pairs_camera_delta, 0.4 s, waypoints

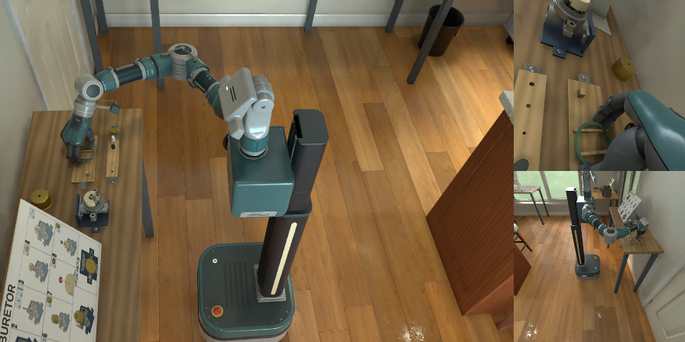R -559 -59 1604, -10 60 80, -39 71 -58, 57, tips 15 8 125, 23 80 125, 6 80 126, -10 40 64, -21 39 58. Base. Camera 2193, 9 -58 -81

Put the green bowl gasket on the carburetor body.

position x=+1 y=-5 z=-9 rotation rx=-0.3 ry=+0.2 rz=-0.2 grip=-15 thumb thumb_x=+0 thumb_y=+2 thumb_z=+0 index index_x=+0 index_y=-2 index_z=+0 middle middle_x=+0 middle_y=-1 middle_z=+0 ring ring_x=+0 ring_y=+0 ring_z=-1 little little_x=+0 little_y=+0 little_z=-1 | base forward=+0 left=+0 turn_left=+0.0
